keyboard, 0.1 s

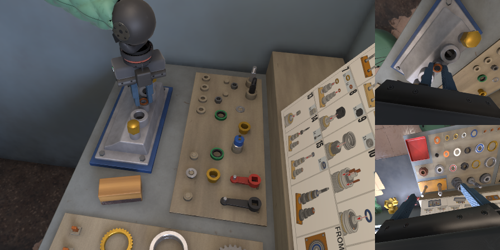R -90 201 -212, 0 100 0, 6 0 100, 110. L -99 509 523, 0 100 0, 93 0 37, 22. Base. Camera 601, 2 76 65, 100 -2 0

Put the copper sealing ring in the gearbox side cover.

L> f1 z13
